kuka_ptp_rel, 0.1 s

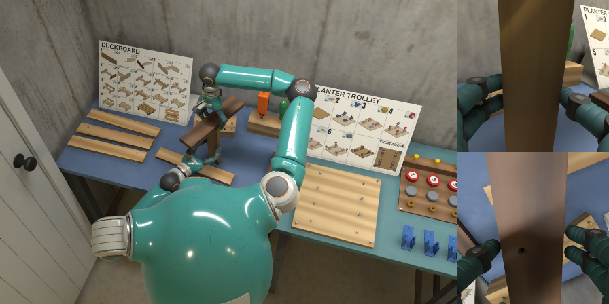R joints 105 56 -81 99 106 -87 30, 452 -130 259, 1 0 -100, 83 56 1, 66, tips 0 -42 145, 12 41 147, -12 41 146. L joints 26 17 -45 100 -149 10 -96, 449 -126 116, 57 -82 0, -82 -57 0, 49, tips 0 32 145, 12 -34 146, -12 -34 146. Torso joints 487. Base. Camera -564 53 1483, 57 -14 -81, -24 -97 -1

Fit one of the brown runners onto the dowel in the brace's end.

R: PTP_REL {A1 0.58, A2 0.09, A3 0.39, A4 -0.36, A5 0.58, A6 -0.76, A7 -0.17}
R: GRIP(67.3)
L: GRIP(34.4)
